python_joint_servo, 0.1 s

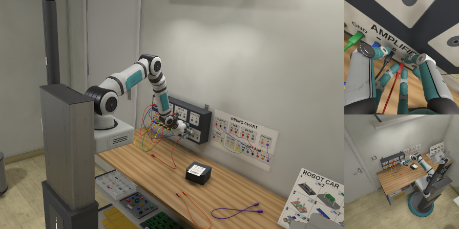R joints -13 63 92 23 -29 97, 787 115 932, 80 -2 -60, -21 -94 -25, 52, tips 0 -53 146, 24 -8 147, 22 30 147, -1 13 146, -8 -9 146. Torso joints 844. Base. Camera -550 -998 1688, 68 65 -34, 71 -70 9
arm.servo_j([-0.220, 1.104, 1.605, 0.397, -0.514, 1.689])
arm.gripper.move(0.052)
arm.move_thumb(0.000, -0.053, 0.146)
arm.move_index(0.024, -0.008, 0.147)
arm.move_middle(0.022, 0.030, 0.147)
arm.move_ring(-0.001, 0.013, 0.146)
arm.move_little(-0.008, -0.009, 0.146)
torso.move(0.844)
base.move(0.000, 0.000, 0.000)

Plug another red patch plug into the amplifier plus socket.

arm.servo_j([-0.219, 1.106, 1.599, 0.398, -0.512, 1.687])
arm.gripper.move(0.037)
arm.move_index(0.023, -0.008, 0.147)
arm.move_middle(0.021, 0.030, 0.147)
arm.move_ring(0.000, 0.001, 0.141)
arm.move_little(0.001, 0.000, 0.140)
